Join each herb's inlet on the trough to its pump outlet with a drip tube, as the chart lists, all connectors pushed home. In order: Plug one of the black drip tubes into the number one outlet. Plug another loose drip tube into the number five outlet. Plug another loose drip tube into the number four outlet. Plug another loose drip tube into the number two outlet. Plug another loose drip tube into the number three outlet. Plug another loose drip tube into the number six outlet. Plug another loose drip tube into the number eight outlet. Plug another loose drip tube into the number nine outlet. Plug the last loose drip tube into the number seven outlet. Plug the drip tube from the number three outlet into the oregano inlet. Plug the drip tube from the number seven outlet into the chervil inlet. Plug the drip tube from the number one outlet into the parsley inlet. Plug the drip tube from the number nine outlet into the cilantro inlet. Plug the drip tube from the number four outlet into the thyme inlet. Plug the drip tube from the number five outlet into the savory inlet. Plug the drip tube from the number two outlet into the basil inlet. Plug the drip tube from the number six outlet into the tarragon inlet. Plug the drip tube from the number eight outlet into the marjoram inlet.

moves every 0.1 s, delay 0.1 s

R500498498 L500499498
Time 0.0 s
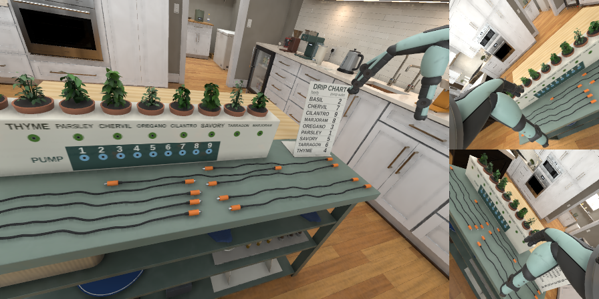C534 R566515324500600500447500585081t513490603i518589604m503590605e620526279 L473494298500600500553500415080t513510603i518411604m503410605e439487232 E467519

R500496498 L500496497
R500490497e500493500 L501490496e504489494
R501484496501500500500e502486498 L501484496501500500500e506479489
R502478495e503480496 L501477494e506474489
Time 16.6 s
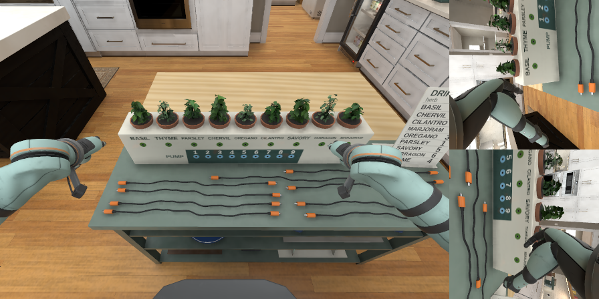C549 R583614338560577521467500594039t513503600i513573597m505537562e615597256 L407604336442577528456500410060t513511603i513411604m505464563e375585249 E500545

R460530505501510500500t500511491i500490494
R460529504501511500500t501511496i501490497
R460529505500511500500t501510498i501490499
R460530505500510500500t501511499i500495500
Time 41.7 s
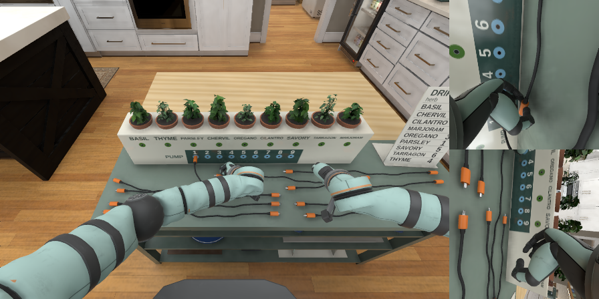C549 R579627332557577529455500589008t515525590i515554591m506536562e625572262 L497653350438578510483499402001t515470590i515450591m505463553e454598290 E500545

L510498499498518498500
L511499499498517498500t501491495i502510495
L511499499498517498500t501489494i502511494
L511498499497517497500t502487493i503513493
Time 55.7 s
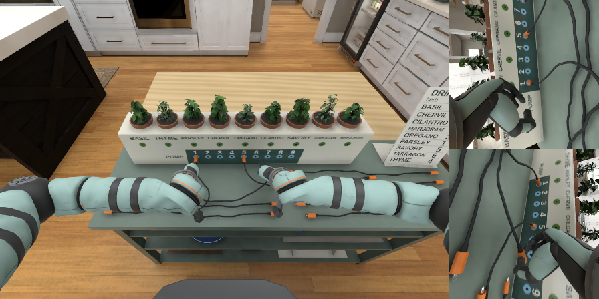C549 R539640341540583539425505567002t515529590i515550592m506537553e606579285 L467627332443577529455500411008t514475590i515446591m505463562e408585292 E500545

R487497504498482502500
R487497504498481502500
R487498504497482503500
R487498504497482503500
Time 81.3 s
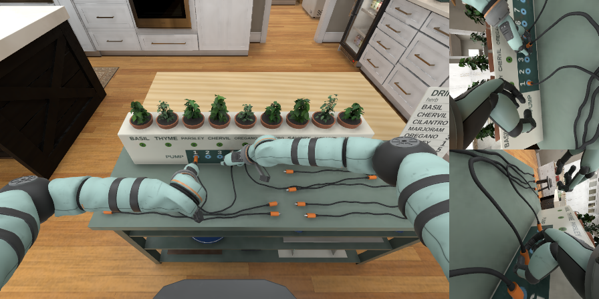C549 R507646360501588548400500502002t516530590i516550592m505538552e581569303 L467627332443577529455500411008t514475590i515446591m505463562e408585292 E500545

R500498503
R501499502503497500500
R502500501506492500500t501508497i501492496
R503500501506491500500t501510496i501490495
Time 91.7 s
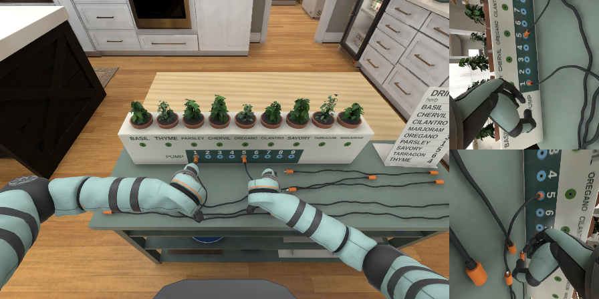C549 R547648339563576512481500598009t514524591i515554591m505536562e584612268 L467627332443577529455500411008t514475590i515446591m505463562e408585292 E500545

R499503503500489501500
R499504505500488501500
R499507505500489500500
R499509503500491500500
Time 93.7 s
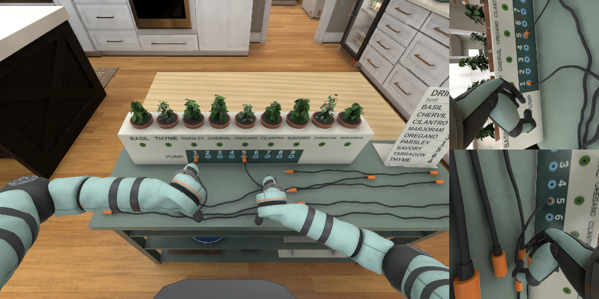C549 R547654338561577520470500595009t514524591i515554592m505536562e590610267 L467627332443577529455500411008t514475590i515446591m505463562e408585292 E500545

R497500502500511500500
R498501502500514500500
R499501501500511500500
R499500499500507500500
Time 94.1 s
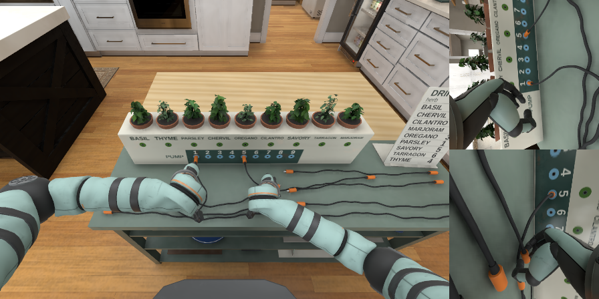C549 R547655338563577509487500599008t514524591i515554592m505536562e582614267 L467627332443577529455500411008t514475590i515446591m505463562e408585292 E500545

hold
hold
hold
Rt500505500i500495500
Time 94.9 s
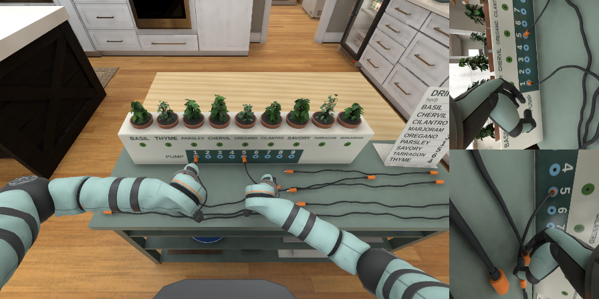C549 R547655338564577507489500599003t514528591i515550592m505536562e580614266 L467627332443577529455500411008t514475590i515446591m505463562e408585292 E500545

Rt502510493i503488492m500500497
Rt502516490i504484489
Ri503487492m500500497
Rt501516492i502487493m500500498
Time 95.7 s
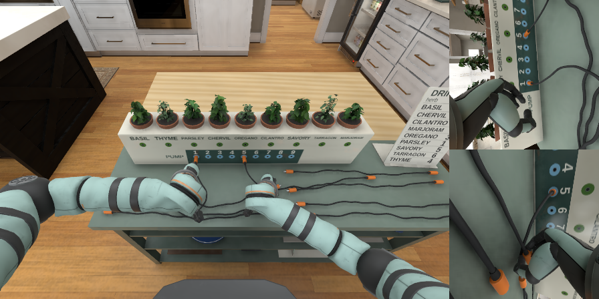C549 R547655338564577507489500599000t516531590i516543590m505537555e580614266 L467627332443577529455500411008t514475590i515446591m505463562e408585292 E500545

Rt502515491i503487492m500501498
Rt501513492i502489493m500500499
R500497500t500506497i501498498m500500502
Rt499497500i499508500m500499507
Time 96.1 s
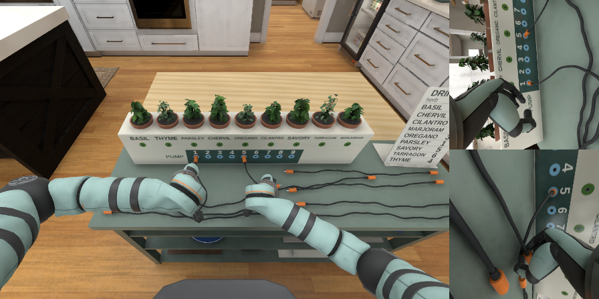C549 R547655338564577507489500599000t516531590i516543590m505538553e580614266 L467627332443577529455500411008t514475590i515446591m505463562e408585292 E500545

R500497499501501500500t499493501i498511501m500499508
R500497499t499492501i498511501m500499508
R500497499500500500500t499493500m500500506
R500494499t500498499i500502500m500500502
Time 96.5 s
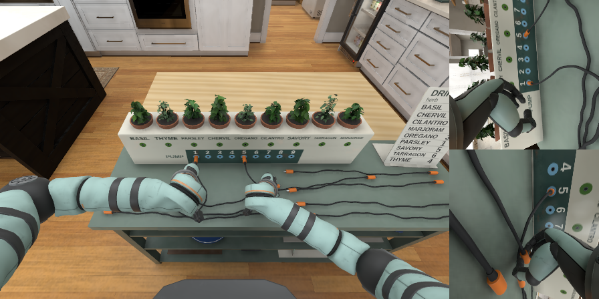C549 R547654338564577507490499599009t515524591i515555591m505536562e580614266 L467627332443577529455500411008t514475590i515446591m505463562e408585292 E500545

R501490499
R501487499t500501500i500499500e502498503
R500484499t500501500e501498503
R500485499e500499502
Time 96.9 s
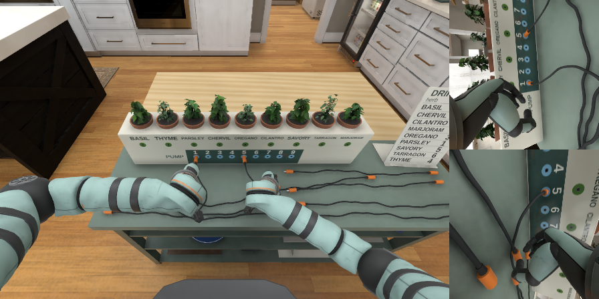C549 R547649338563577507490500599009t515524590i515555591m505536563e581614267 L467627332443577529455500411008t514475590i515446591m505463562e408585292 E500545

R500489499
R500493499
hold
hold
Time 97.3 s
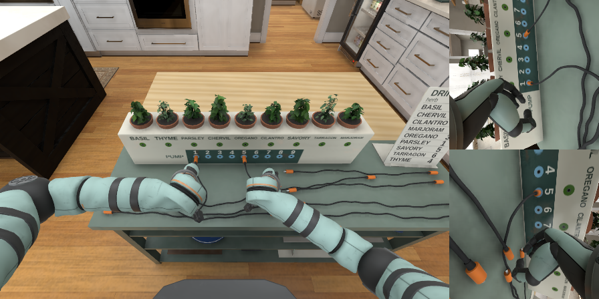C549 R547646338564577507490500599009t515524590i515555591m505536563e581614267 L467627332443577529455500411008t514475590i515446591m505463562e408585292 E500545

hold
R500503499500494500500
R501508499500489500500
R501512499500488500500
R500514499500488500500
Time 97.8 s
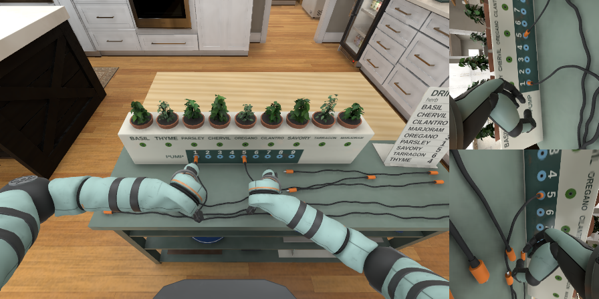C549 R547649338563577514479500598009t515524590i515555591m505536563e586612267 L467627332443577529455500411008t514475590i515446591m505463562e408585292 E500545

R500513499500492500500
R500510499
hold
R500500499
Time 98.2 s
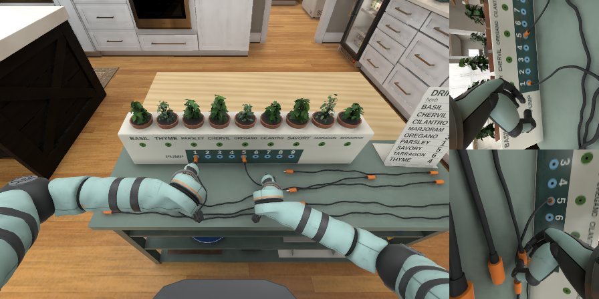C549 R547655338562576519470500596009t515524590i515555591m505536563e589610267 L467627332443577529455500411008t514475590i515446591m505463562e408585292 E500545

Rt500502500i500498500
Rt500504500i501495500
hold
Rt500503500i501495500
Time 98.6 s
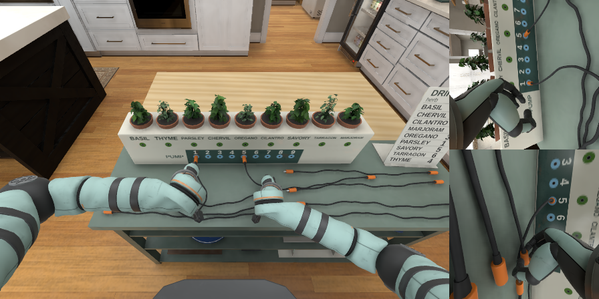C549 R547655338561577519470500596004t515527591i515551592m505536563e589610267 L467627332443577529455500411008t514475590i515446591m505463562e408585292 E500545

Rt500498500i499500500
Rt501504497i501494497m500500498
Rt501512493i502488492m500500497
Rt502517491i503485490
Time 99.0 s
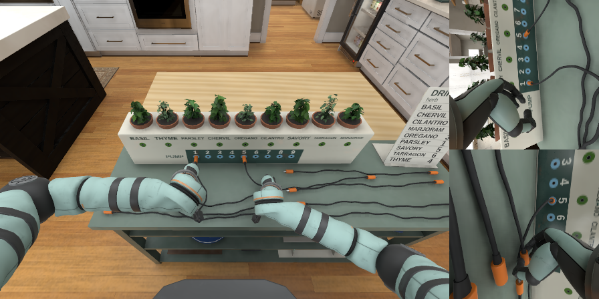C549 R547655338561577519470500596002t515528589i516548590m505536561e589610267 L467627332443577529455500411008t514475590i515446591m505463562e408585292 E500545

Rt502515492m500500497
Rt502513494i502487493m500500497
Rt501509497i501491496
Rt501505499i501494498m500500497
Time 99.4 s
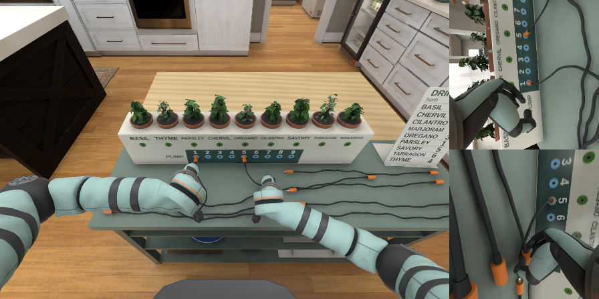C549 R547655338561577519471500596000t515530589i516548590m505536558e589610267 L467627332443577529455500411008t514475590i515446591m505463562e408585292 E500545

hold
Rm500500497
R500496499t501506497
R501489499500498500500
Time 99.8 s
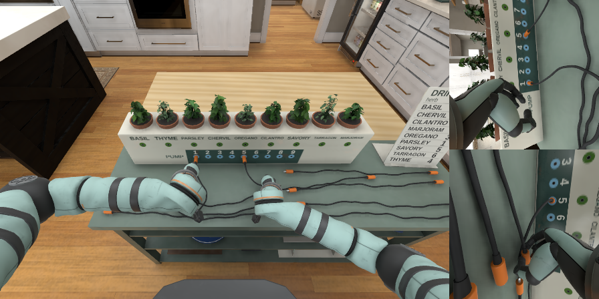C549 R547654338561577519471500596000t515529589i517548591m505537554e589610267 L467627332443577529455500411008t514475590i515446591m505463562e408585292 E500545

R502482499499494500500m500501498e513490504
R502480500498488501500e522484507
R501481500498484502500t501507497i500492496e526480507
R499483501498482502500t501509496i500491495
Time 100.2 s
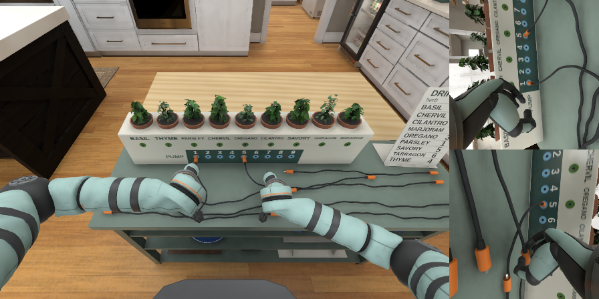C549 R547648339558578526458501591001t515529589i517548591m505537553e594607269 L467627332443577529455500411008t514475590i515446591m505463562e408585292 E500545

R496483502497481502500t502510495i501489493
R492485503497481502500t502512494i503487492
R489487504497481502500t502514493i503486491
R487490504497481502500t502515492i503485490
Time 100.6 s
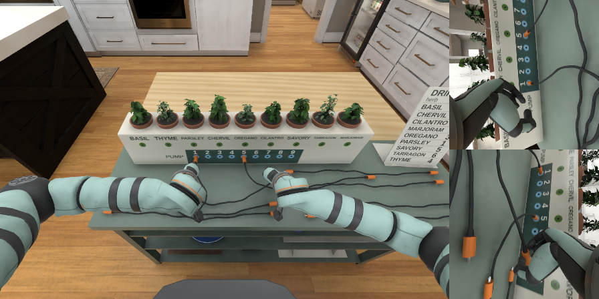C549 R544641341545580539432503573000t515530589i516547591m505537553e605595273 L467627332443577529455500411008t514475590i515446591m505463562e408585292 E500545

R486492505497481503500
R485495505497481503500t502514493i503488493
R484496505497481502500i502488493
R484497505498481502500t502514492
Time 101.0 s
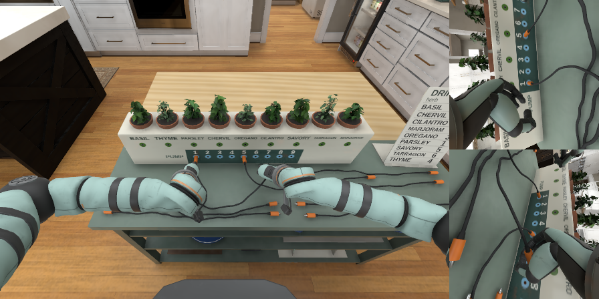C549 R538639343532583545416503554000t515534588i516542589m505538552e607589277 L467627332443577529455500411008t514475590i515446591m505463562e408585292 E500545

R484498506498481502500t502515491i503487491
R483498505497481503500t502516490i503486490
R484498505496481503500
R484498505497481502500t502517490e492472523
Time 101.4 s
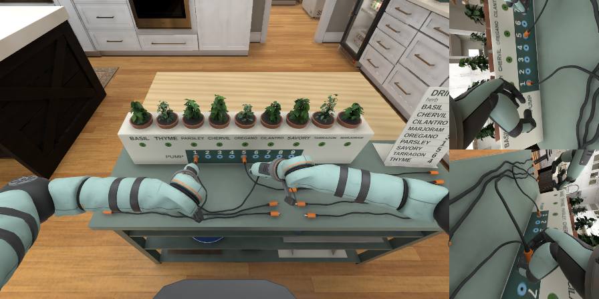C549 R529639346514586549403502524000t515534590i516542590m505538552e606579285 L467627332443577529455500411008t514475590i515446591m505463562e408585292 E500545

R482498506498482502500i503485489
R474498509498487502500t503517489
R466499514498491501500t503517488
R461506519i504484488
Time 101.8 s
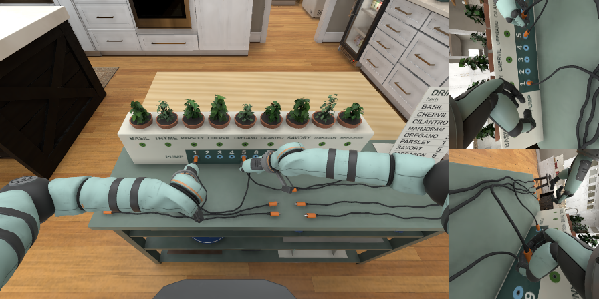C549 R518640350502588548400500504000t515534590i516542591m505538552e597571296 L467627332443577529455500411008t514475590i515446591m505463562e408585292 E500545

R463512522t503518488
R477515518
R492513512i504484487
R500507505
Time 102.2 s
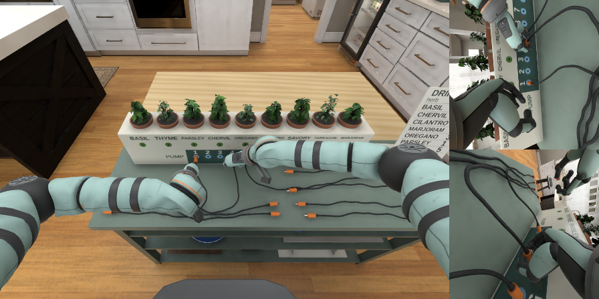C549 R508646358502588548400500503000t515534591i516542591m505538552e584573301 L467627332443577529455500411008t514475590i515446591m505463562e408585292 E500545

R501501500t503518487
hold
hold
R500492492500501500500
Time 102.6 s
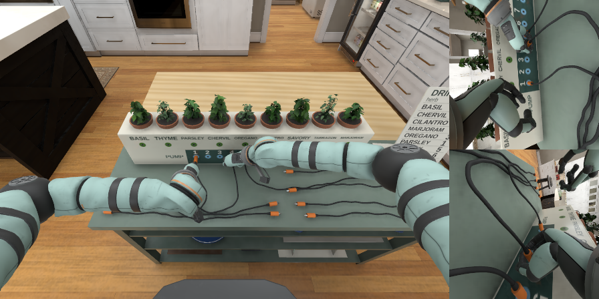C549 R508647359502588548400500503000t515534591i516542591m505538552e583573302 L467627332443577529455500411008t514475590i515446591m505463562e408585292 E500545

R501485485500504500500
R505484481501509499500
R510485482503514498500
R515488485503517498500
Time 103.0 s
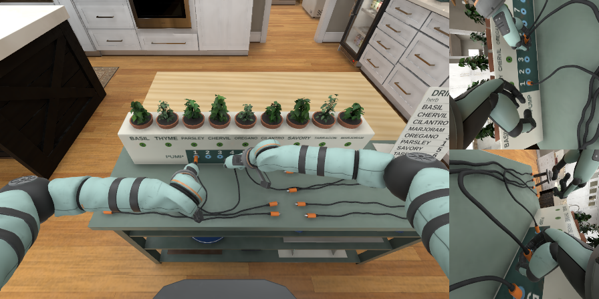C549 R510641352509587549401502515000t515534591i516542591m505538552e590578296 L467627332443577529455500411008t514475590i515446591m505463562e408585292 E500545

R519491487503518499500
R522495489503518498500
R523498490503518498500
R523500490503517498500
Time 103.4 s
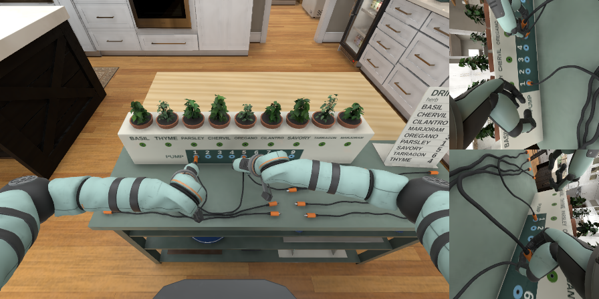C549 R520639348524585548409502541000t515534591i516542591m505538552e596586288 L467627332443577529455500411008t514475590i515446591m505463562e408585292 E500545

R524501491503517498500
R524500491503518498500
R524500491502518498500
R523502491502517497500
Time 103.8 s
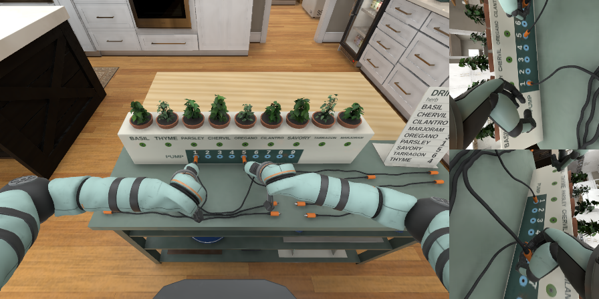C549 R530639344536582544421502561000t515534591i516542591m505538552e599590283 L467627332443577529455500411008t514475590i515446591m505463562e408585292 E500545

R523503491502517497500
R523505492503518498500e500512488
R522508492503518498500
R518513492502517497500
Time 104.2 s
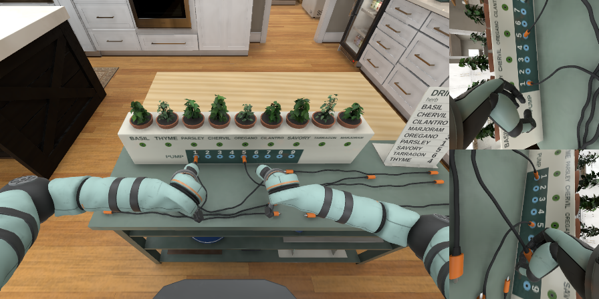C549 R542641341550580534443501582000t515534591i516542591m505538552e600597276 L467627332443577529455500411008t514475590i515446591m505463562e408585292 E500545

R514518494502517497500
R509521496502517498500
R505522498502516498500
R502520498501511498500
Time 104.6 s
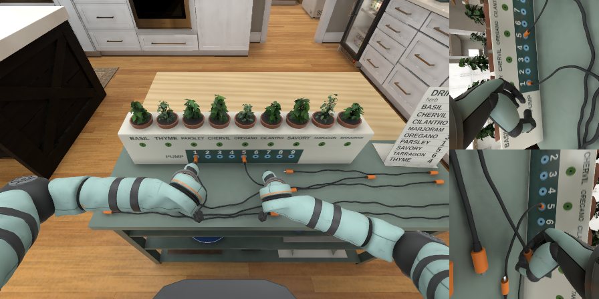C549 R547650339560577522466500594000t515534591i516542591m505538552e593606271 L467627332443577529455500411008t514475590i515446591m505463562e408585292 E500545

R499516498501506499500
R499509499
hold
R500500499
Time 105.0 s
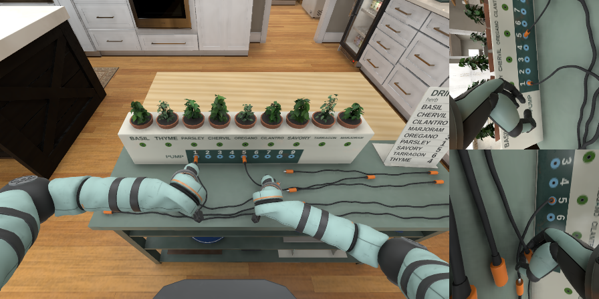C549 R547655339561577519471499596000t515534591i516542591m505538552e590608270 L467627332443577529455500411008t514475590i515446591m505463562e408585292 E500545

hold
R500499500500500500500
hold
R500499499
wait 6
Rt502514491i503488490m500500501
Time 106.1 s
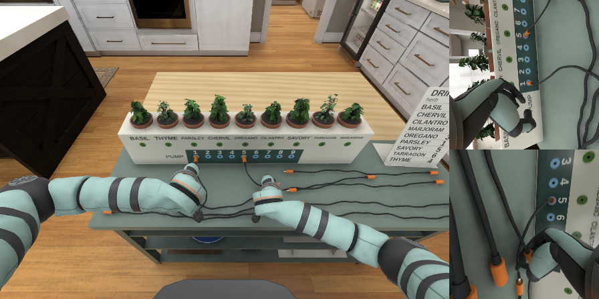C549 R547655339561577519471499596000t515534591i516542591m505538552e590608270 L467627332443577529455500411008t514475590i515446591m505463562e408585292 E500545

Rt500501498i500503497m500499504
Rt499483500i498518500m500499508
Rt497479501i497521500m500499506
Rt498477501i497519500m500500505
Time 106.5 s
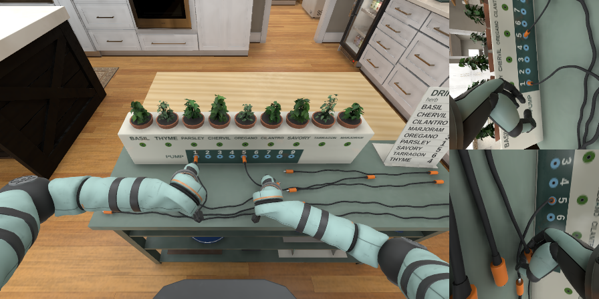C549 R547655339561577519471499596004t514528590i515552592m506536556e590608270 L467627332443577529455500411008t514475590i515446591m505463562e408585292 E500545

Rt499481500i498515499m500501506
Rt500487498i499506500m500500504
Rt501498499
Rt500504499i500498500
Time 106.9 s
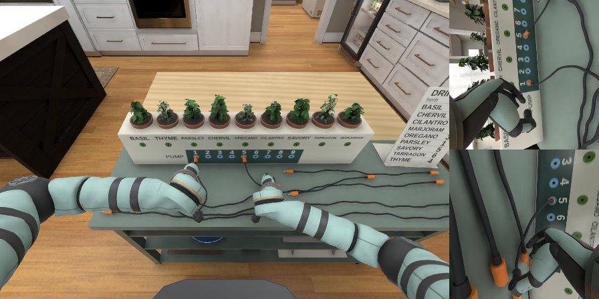C549 R547655339561577519471499596033t513507591i513568591m506537563e590608270 L467627332443577529455500411008t514475590i515446591m505463562e408585292 E500545

hold
Rt500503500
hold
R500497499
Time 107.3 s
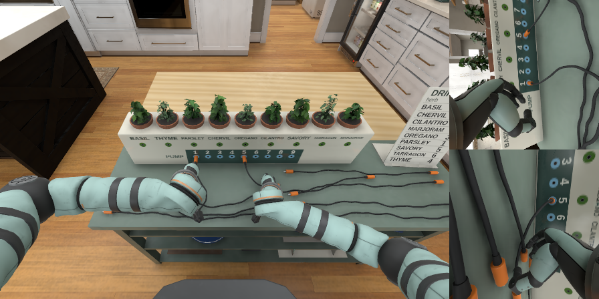C549 R547655339561577519471499596027t513512591i513567591m506536563e590608270 L467627332443577529455500411008t514475590i515446591m505463562e408585292 E500545

R500496499
R500493499
R500487499
R500484499
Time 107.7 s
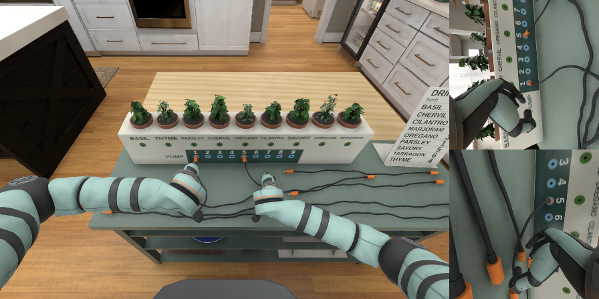C549 R547652338561577519471499596027t513512591i513567591m506536563e590608270 L467627332443577529455500411008t514475590i515446591m505463562e408585292 E500545

R500483499
R500488499
R500494499
hold
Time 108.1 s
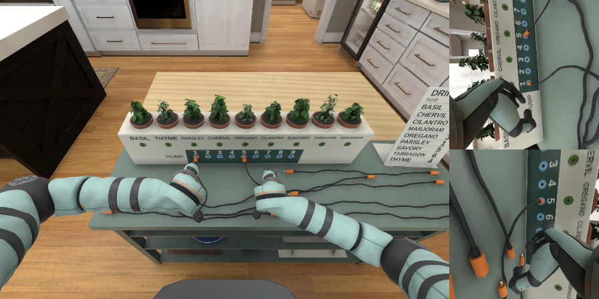C549 R547647338561577519471499596027t513512591i513567591m506536563e591608270 L467627332443577529455500411008t514475590i515446591m505463562e408585292 E500545

hold
Rt501506500i501494500
Rt502512500i502488501
Ri501489500
Ri500495500
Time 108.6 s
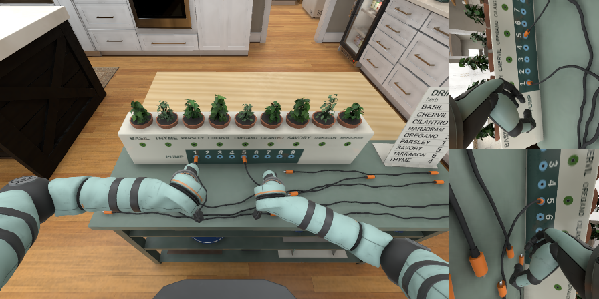C549 R547647338561577519471499596013t514521591i514557592m506536563e591608270 L467627332443577529455500411008t514475590i515446591m505463562e408585292 E500545

Rt500499500i500498499m500500499
Rt499500498i501493497m500500498
Rt499497500i500498500m499500500
Rt500502500i500500501
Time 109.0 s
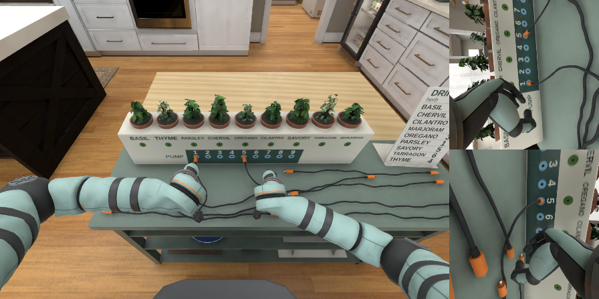C549 R547647338561577519471499596009t514522590i515552590m505536562e591608270 L467627332443577529455500411008t514475590i515446591m505463562e408585292 E500545

Rt501506498i501496499m500500499
Rt501502500i500501500m500501500
Rt500501500
Rt500499501m500500501
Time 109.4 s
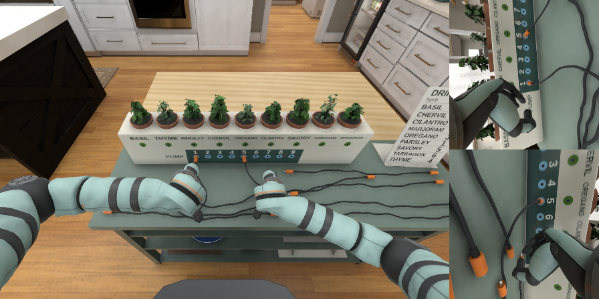C549 R547647338561577519471499596006t515525590i515552591m505537562e591608270 L467627332443577529455500411008t514475590i515446591m505463562e408585292 E500545

hold
hold
R500502501500496500500
R500506503500493500500
R500510503499493500500
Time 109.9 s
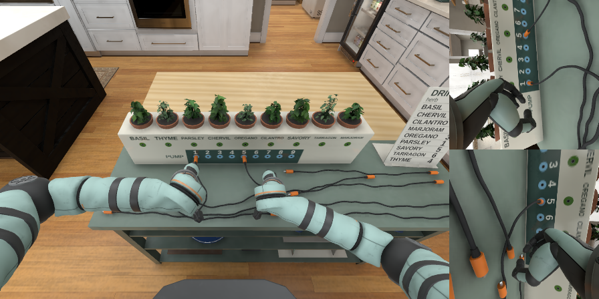C549 R547648339561576522467499594008t514525590i515554591m505537562e592607270 L467627332443577529455500411008t514475590i515446591m505463562e408585292 E500545

R500512502499494500500
R500509500500496500500
R500506499e501497503
R500503498
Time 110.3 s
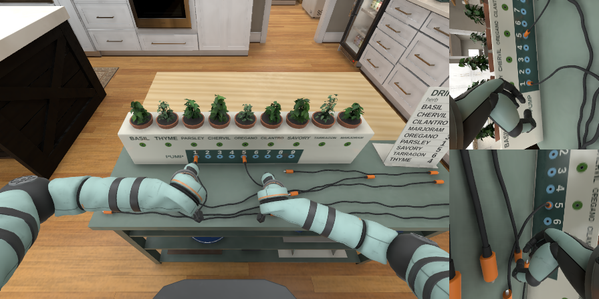C549 R547653340559576525461500592008t514525590i515554591m505537562e593606271 L467627332443577529455500411008t514475590i515446591m505463562e408585292 E500545

R501499497
R502498494500502500500
R504498491500504500500
R504499490500505500500
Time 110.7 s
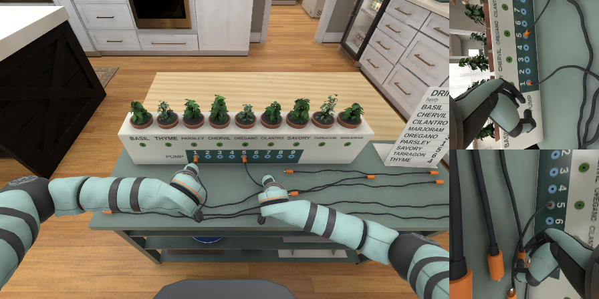C549 R547654338560577524462500593008t514525590i515554591m505537562e594606270 L467627332443577529455500411008t514475590i515446591m505463562e408585292 E500545

R504499490500505500500
hold
R500498497i500500501
R500498499
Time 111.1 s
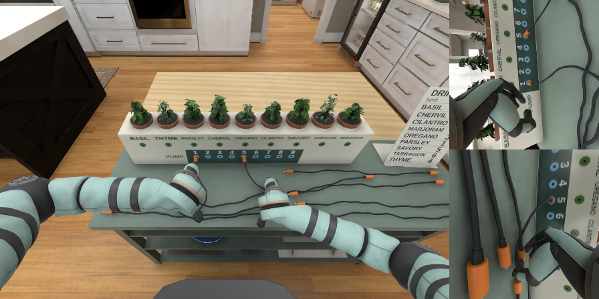C549 R549654336561577521467500594008t514525590i515554591m505537562e594608268 L467627332443577529455500411008t514475590i515446591m505463562e408585292 E500545

hold
hold
R500500502501504500500
R500502504501508500500
